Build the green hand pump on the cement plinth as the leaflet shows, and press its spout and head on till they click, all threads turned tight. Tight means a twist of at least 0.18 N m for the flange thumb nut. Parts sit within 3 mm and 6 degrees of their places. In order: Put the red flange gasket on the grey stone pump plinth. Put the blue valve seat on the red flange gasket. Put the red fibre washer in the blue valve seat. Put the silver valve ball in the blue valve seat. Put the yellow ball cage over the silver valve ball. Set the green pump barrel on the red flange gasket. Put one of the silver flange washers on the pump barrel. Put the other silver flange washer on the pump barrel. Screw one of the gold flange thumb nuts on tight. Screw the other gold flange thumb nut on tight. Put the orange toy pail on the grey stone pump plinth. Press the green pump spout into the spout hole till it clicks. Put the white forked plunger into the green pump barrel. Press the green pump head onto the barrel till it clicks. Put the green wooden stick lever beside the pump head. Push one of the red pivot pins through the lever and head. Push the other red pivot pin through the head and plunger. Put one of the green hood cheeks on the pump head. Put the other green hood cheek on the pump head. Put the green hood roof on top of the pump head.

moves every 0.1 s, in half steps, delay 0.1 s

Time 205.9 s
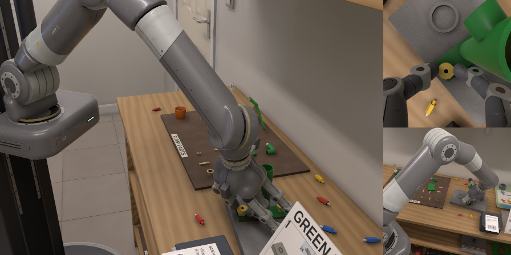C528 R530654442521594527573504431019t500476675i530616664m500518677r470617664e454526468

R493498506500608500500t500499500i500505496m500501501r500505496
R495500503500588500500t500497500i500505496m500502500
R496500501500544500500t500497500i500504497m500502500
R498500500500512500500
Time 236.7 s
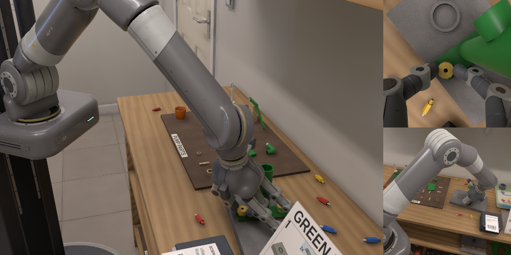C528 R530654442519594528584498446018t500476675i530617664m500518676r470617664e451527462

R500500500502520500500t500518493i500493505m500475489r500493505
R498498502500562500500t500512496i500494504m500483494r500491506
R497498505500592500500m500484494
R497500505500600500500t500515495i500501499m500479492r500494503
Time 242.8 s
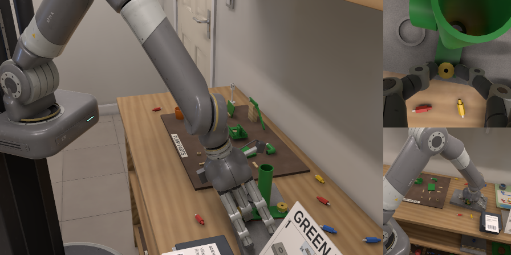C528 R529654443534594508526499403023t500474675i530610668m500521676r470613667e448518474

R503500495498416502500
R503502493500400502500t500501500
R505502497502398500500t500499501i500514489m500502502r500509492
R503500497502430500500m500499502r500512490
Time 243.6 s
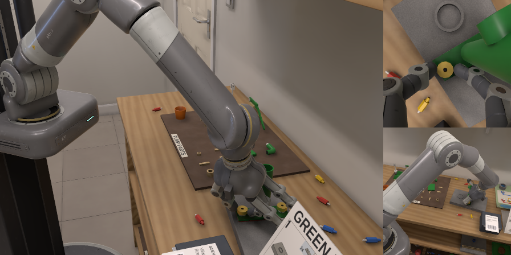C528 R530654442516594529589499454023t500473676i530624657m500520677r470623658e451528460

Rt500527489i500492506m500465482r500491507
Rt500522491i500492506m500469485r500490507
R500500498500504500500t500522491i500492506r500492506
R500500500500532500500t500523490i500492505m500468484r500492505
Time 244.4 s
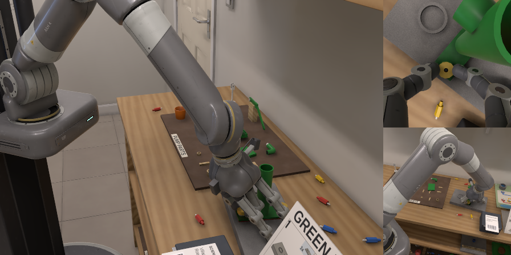C528 R529654442528594518555500417017t500477675i530606671m500518677r470605672e448521469

R502502500498524498500t500499500i500504497m500499499r500504497
Rt500497500m500501499
Rt500497500m500502499
hold
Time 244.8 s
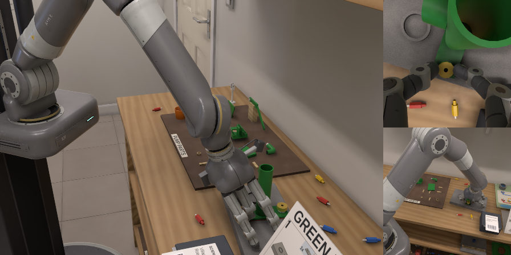C528 R529654442532594512539499408022t500474675i530608669m500520677r470607670e448519471

hold
hold
R502500500502462500500
R504500499502424500500
R503502495502410500500t500501500
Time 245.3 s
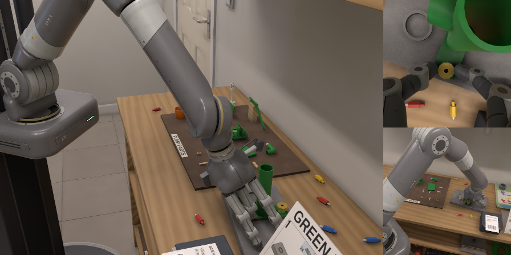C528 R530654442529594518556499417024t500473675i530608668m500521676r470608669e449522466

R503500497502416500500t500498501i500516488m500500502r500517487
R502500500500448500500m500499502
Ri500514490
R498500502500498502500t500505499i500505497m500495499r500505496
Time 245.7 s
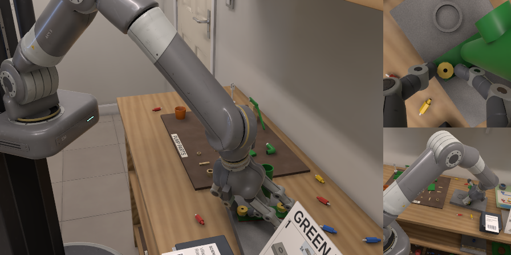C528 R530654442517594530589499454025t500472676i530621659m500520677r470621659e451528459

Rt500516495i500498502m500479492r500497503
Rt500526490i500493506m500466483r500494505
Rt500524490i500493506m500466482r500492506
Ri500492506m500466482r500492506
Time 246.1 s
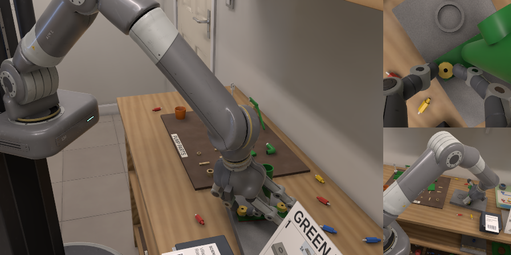C528 R530654442516594530589500454018t500476675i530620660m500518677r470620661e451528459

R500500500500508500500t500524489i500492506m500464480r500492506
R498500500500544500500i500492506r500492505e493478526
R497500503500582500500i500492505r500492505
R495500505500600500500t500521491i500492505m500468484r500492505
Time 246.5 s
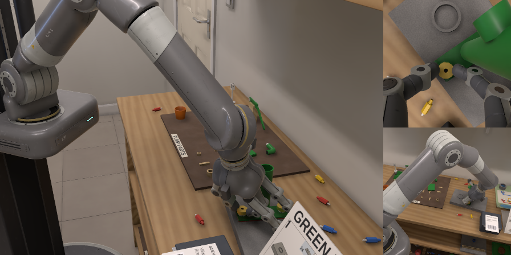C528 R530654442523594526576500435017t500477675i530612667m500517676r470610668e450524465

R497500505500596500500t500517493i500495503m500474488r500495503
R499502504500560500500t500505498i500502499m500490496r500501500
Rt500499500i500505497m500500499r500505497
Rt500497500i500505497m500501499
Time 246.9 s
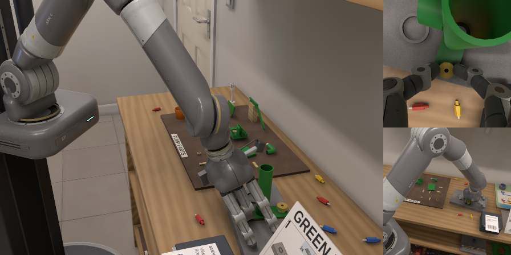C528 R529654443533594510530500405019t500477674i530607670m500519677r470606670e448519473

R500500500500500500500t500497500m500501499
Rr500501499
R500500500
Rt500501500m500499500
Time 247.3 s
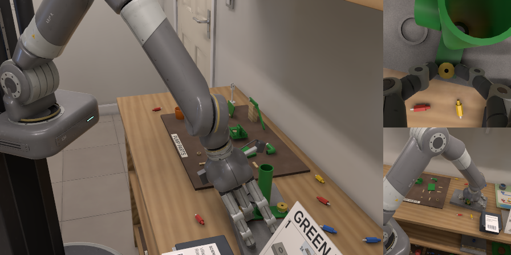C528 R530654443533594510530500405024t500473675i530611668m500521676r470610668e448519473

hold
hold
R502498498505462503500
R503498495507422505500t500501501i500514489m500503501r500515489
R507500492507400505500t500502501
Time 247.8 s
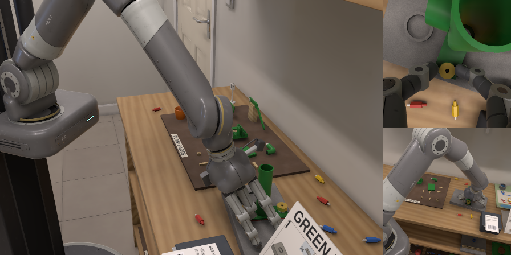C528 R530654443527594521556503417024t500474675i530614666m500522677r470612666e449522467

R505500495502406502500
R502500498500482500500t500501500i500503497m500497500r500504497
R496500501500568500500t500503498i500499500m500493498r500499501
R493500504500604500500t500503499i500499500m500496499
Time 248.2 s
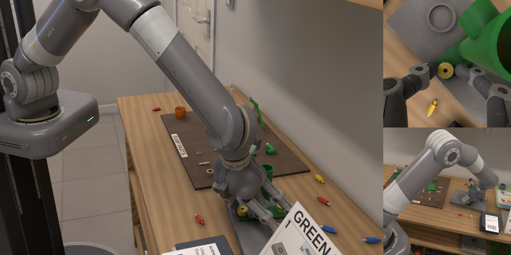C528 R530654442523594526567504426023t500474676i530623658m500521677r470625657e450525464

R495500505500602500500t500501500i500501499m500501501r500499500
R498500502500534500500t500498501m500504501r500502499
R502500498500450500500i500502499m500503501
R505502493500404500500t500504499i500498502m500493498r500500501
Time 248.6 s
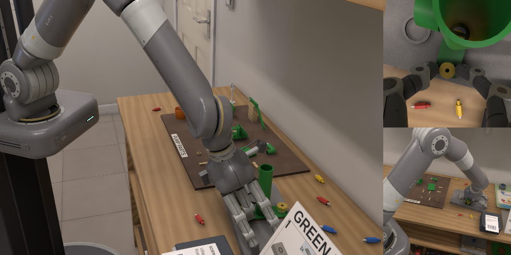C528 R530654443528594520548504412025t500474676i530625657m500523678r470624657e449522468

R507502494500390500500t500509497i500493506m500485495r500494505
R504500499500444500500t500514495m500480493r500493506
R498500500502538500500t500512496i500493506m500483494r500493506
R495500503500594500500t500506498i500499500m500493498r500500501
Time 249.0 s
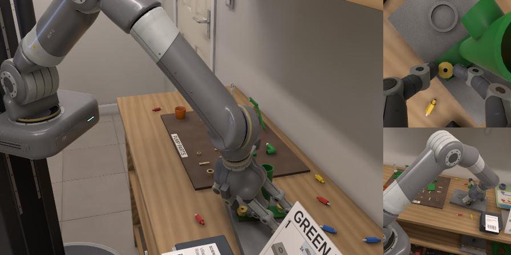C528 R530654442521594528572504431019t500475675i530618662m500518677r470618662e450526462

R495500505500606500500t500499500i500504496m500502500r500505496
R497500505500586500500t500497500m500503500
R496500501500544500500
Ri500502499r500503497
